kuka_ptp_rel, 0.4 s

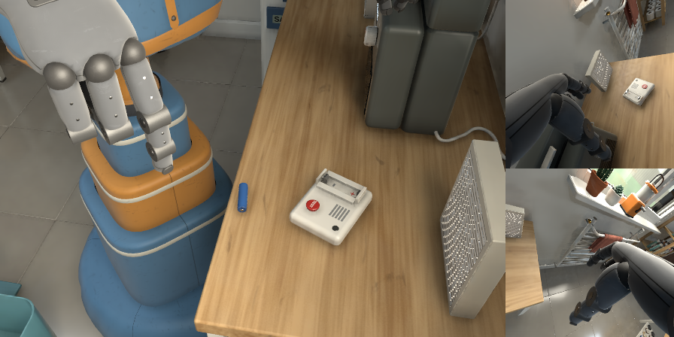R joints 71 36 -55 111 46 -98 56, 541 -168 322, 0 -1 -100, 100 1 0, 60, tips 17 -8 123, 28 94 125, 6 44 75, -13 40 67. L joints 30 37 -20 144 34 -115 46, 394 232 267, 0 0 -100, -100 0 0, 96, tips 17 13 122, 29 -106 123, 6 -107 125, -18 -107 121. Torso joints 430. Camera 834 -237 562, -59 38 -72, 56 83 -3

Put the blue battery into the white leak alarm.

R: PTP_REL {A1 -4.14, A2 -2.18, A3 -5.33, A4 4.37, A5 -6.41, A6 1.93, A7 0.26}
R: GRIP(32.6)
R: SET_thumb({thumb_x 0.2, thumb_y 14.5, thumb_z -13.3})
R: SET_index({index_x -0.7, index_y -13.3, index_z -14.8})
